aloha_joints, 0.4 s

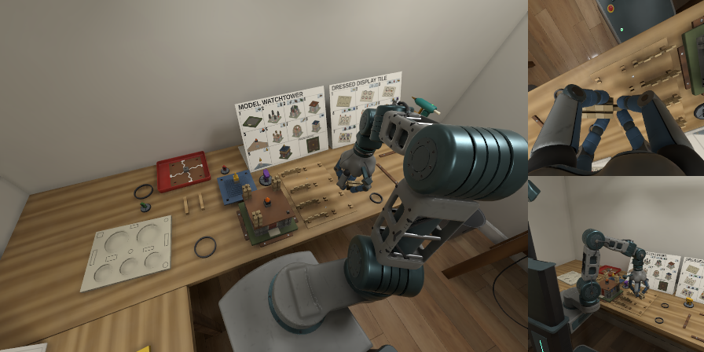R joints 105 -70 4 118 0 58 -48, 274 -344 128, 1 0 -100, 98 22 0, 26, tips 0 -29 157, 15 0 157, 0 15 157, -29 0 157. Torso joints 538. Base. Camera 9 127 706, 57 -30 -76, -46 -89 0
[1.841, -1.220, 0.065, 2.058, -0.002, 1.012, -0.838, 0.16, 0.000, -0.029, 0.157, 0.015, 0.000, 0.157, 0.000, 0.015, 0.157, -0.029, 0.000, 0.157, 0.538, 0.000, 0.000, 0.000]

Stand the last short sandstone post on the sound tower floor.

[1.920, -1.091, 0.063, 2.048, -0.330, 0.970, -0.603, 0.07, 0.000, -0.026, 0.155, 0.008, 0.000, 0.153, 0.001, 0.007, 0.153, -0.022, 0.000, 0.154, 0.538, 0.000, 0.000, 0.000]
